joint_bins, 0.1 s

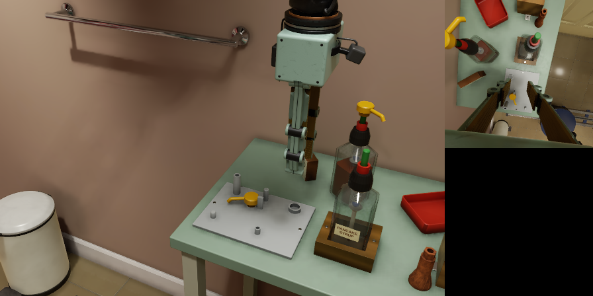R joints -45 51 73 0 55 44, 704 671 167, 1 0 -100, 1 -100 0, 49. Torso joints 164. Camera 872 -13 600, -37 77 -52, 90 43 0

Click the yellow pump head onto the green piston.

125 128 136 128 120 126 72 128
